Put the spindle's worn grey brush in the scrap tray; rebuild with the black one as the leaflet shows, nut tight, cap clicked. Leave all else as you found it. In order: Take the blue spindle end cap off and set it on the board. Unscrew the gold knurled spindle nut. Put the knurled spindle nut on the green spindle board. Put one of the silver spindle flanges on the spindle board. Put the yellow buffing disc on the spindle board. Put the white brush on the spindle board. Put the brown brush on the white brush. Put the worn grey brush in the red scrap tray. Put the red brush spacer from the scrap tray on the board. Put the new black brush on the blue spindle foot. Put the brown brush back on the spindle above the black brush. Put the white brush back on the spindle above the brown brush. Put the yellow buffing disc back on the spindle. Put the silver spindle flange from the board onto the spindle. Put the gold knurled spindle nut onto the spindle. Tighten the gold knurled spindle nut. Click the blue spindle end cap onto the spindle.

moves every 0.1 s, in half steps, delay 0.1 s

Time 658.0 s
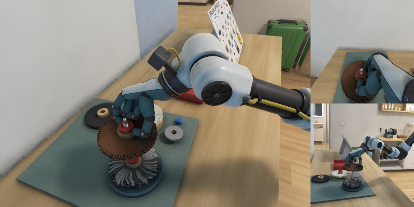C538 R479574323463583458425500566020t517521607i517570608m506544564r490541558l478541552e591563315

R502432505m500501499r500501499l500501499
R502446519
R505472545
R506492571r499502499
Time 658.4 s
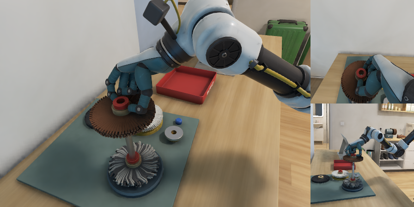C538 R479560325463583457425500566021t517521607i517570608m506545563r490542556l478542551e588559320

R509510593
R509518602
R511534603
R508548595
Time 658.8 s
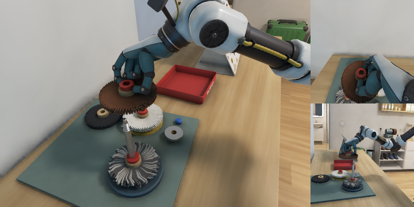C538 R480562343463583457424500565021t517521607i517570608m506545563r489543556l478542551e592550333

R507566583
R506580571
R507588561
R506588549
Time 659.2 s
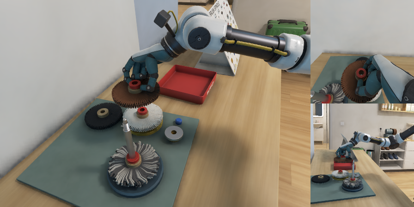C538 R482576362463582457424500565021t517521607i517570608m506545563r489543556l478542551e594547337

R505580531
R502568514
R501546503
R503528499
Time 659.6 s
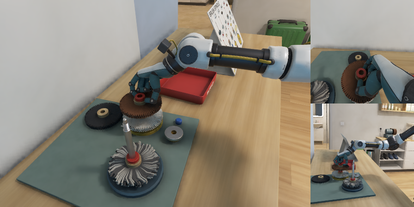C538 R482593370463582457424500565021t517521607i517570608m506545563r489543556l478542551e589548334

R504510497
hold
hold
hold
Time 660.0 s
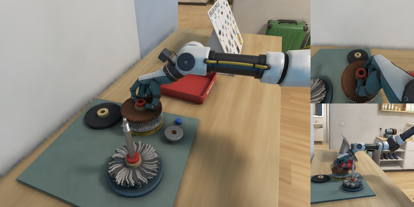C538 R482597370463583457424500566021t517521607i517570608m506545563r489543556l478542551e588549332

R502498496t501513495i502488495
Rt500504499i501495499
Rt500499500i500501500
Rt499496500i499503500
Rt498494500i499505500
R501494498t498487509i498513509m500499505r500498504l501498504
R504478502t499490510i499510509m500499506r500499503l500499503
